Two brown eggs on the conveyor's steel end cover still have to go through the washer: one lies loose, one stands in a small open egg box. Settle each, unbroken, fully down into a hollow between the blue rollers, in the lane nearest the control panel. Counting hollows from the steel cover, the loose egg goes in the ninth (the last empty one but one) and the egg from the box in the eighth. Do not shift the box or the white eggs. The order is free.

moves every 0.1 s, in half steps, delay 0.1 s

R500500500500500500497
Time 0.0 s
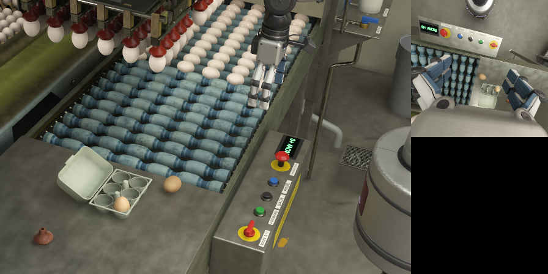C534 R553706604500600500466500406120e629615595

R491506501502504499500
R480516502501512497491
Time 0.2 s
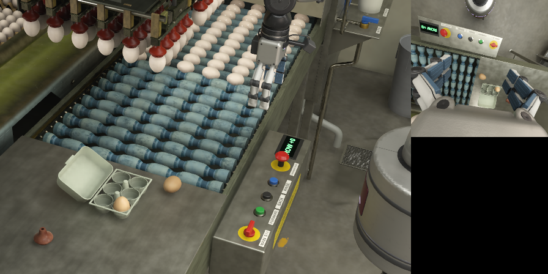C534 R552707604500600500465500406118e629615595

R464530502501522495500
R452538505503532494492
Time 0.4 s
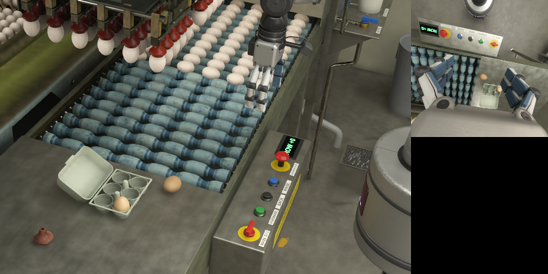C534 R549709605502600501459501409111e625617596

R446544506508538493500
R446544506509540495492
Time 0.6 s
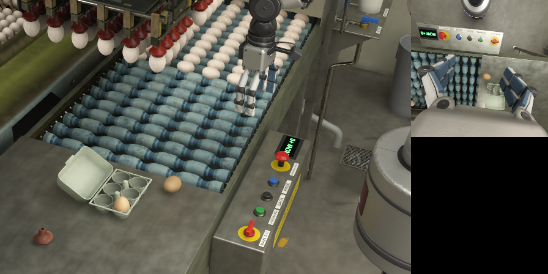C534 R544713605505600502448504415105e618620596

R446542504508540498500
R449538504508540498493
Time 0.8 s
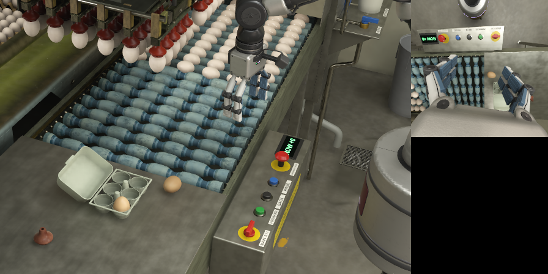C534 R539717606507600504437508423101e611624596

R452538505509540499500
R452538505509542499493
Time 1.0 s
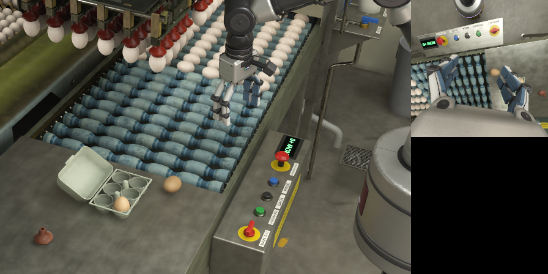C534 R534721606508599506427510432095e605628596

R452536505510540501500
R455536506511540503494
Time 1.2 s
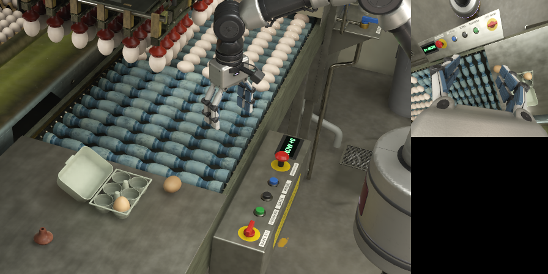C534 R529725607510599508418512443091e600632596

R456536505509540504500
R458536504509540504495
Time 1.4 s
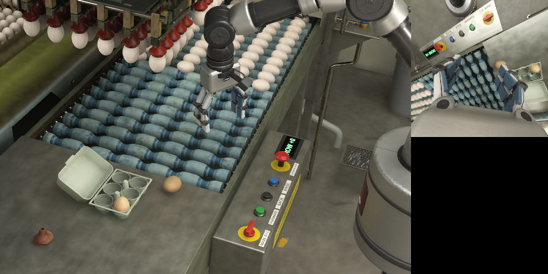C534 R525728607510599510411513455087e596636596

R458536504510540506500
R458538504510540506495
